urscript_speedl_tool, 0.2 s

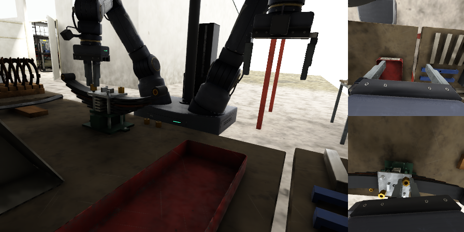R -271 102 712, 0 100 0, -94 0 35, 18. L 231 24 489, 0 100 0, 85 0 -53, 110. Base. Camera 258, 1 28 96, 100 -5 0

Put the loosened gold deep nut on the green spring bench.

speedl(in_tool([-0.002, 0.000, -0.002, -0.03, 0.01, -0.36]), a=5) # right
rq_move(226) # right
speedl(in_tool([0.000, 0.000, 0.000, 0.00, 0.00, 0.00]), a=5) # left
rq_move(0) # left
set_base([0.000, 0.000, 0.00])
